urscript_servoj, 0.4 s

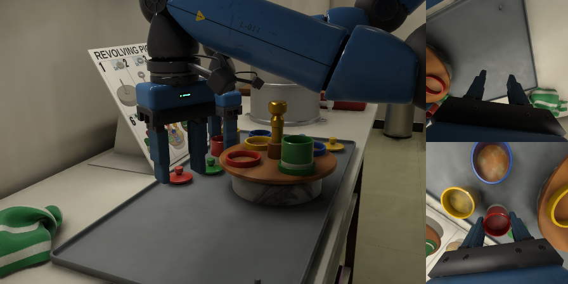R joints -13 35 51 0 -86 -43, 621 -96 48, 0 0 -100, -82 57 0, 53. L joints 3 18 92 0 -110 -34, 536 240 122, 0 0 -100, 52 86 0, 47. Torso joints 740. Base. Camera 272 687 324, 41 -86 -30, -91 -42 -3
servoj([-0.2183, 0.6168, 0.8860, -0.0006, -1.5054, -0.7440]) # right
rq_move(110) # right
servoj([0.0559, 0.3121, 1.6126, 0.0040, -1.9265, -0.5997]) # left
rq_move(128) # left
set_torso([0.740])
set_base([0.000, 0.000, 0.0000])

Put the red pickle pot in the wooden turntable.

servoj([-0.2292, 0.6034, 1.0033, -0.0009, -1.6095, -0.7201]) # right
rq_move(140) # right
servoj([0.0565, 0.3109, 1.6149, 0.0043, -1.9271, -0.6002]) # left
set_base([0.000, 0.000, -0.0001])
